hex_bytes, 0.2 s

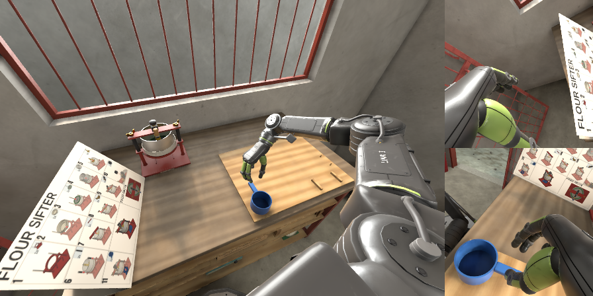R 131 521 405, 7 93 -36, -92 -7 -38, 34, tips 15 22 124, 24 71 126, 6 72 125, -10 40 66, -22 39 59. L -472 224 56, 0 100 1, 63 1 -77, 96, tips 15 12 123, 21 -106 124, 4 -106 125, -13 -107 122, -28 -104 102. Base. Head -29 42. Camera 640, 0 67 74, 100 0 0

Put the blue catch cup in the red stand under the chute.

7B37E8903800800800A5C800800800800800800800800800800800800800800800800800800800800800000800800800800800800800800800800800800800800800800800800800800
